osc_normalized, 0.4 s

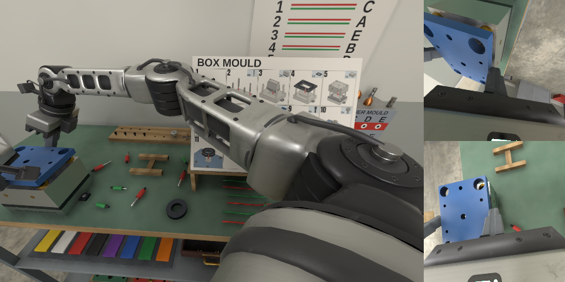R 691 -116 142, 37 37 -85, 59 -80 -9, 0. L 617 5 140, 59 1 -81, -38 89 -27, 0. Base. Head -54 36. Camera 92 -71 444, 47 -65 -59, -81 -59 0

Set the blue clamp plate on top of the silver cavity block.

[0.001, -0.002, -0.037, 0.000, 0.000, 0.000, 1.00, 0.001, 0.000, -0.031, 0.000, 0.000, 0.000, 0.91, 0.000, 0.000, 0.000, 0.000, 0.000]
